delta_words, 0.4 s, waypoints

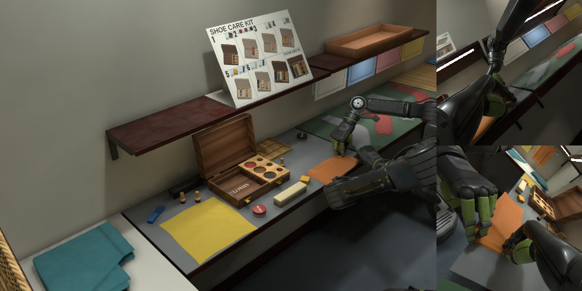R 483 897 1493, -3 100 -2, -76 -3 -65, 0, tips 15 37 125, 23 49 125, 4 47 125, -10 43 56, -22 42 51. L 550 895 1435, -17 70 69, 19 71 -68, 0, tips 14 -40 125, 24 -52 126, 7 -53 126, -10 -41 57, -21 -40 52. Base. Camera 913, -3 48 88, 100 6 0

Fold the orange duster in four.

R left 9 up 16 near 6 tipaway 0t502525490i497489496m501491495r499498501l500500500 L left 5 up 19 near 6 tipaway 3 ccw 3 tipright 7t502483494i497509496m498509495r499498498l500500500 B500500500
